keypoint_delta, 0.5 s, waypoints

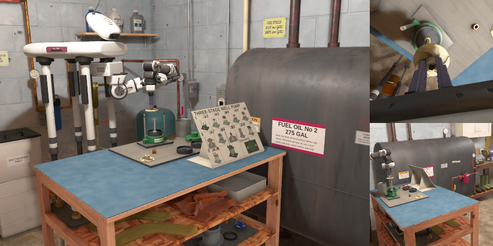R -191 309 1856, 0 100 0, 8 0 -100, 18. Base. Camera 542, 0 21 98, 100 1 0

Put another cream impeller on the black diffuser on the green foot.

R513544508501499496499500505 B500500500
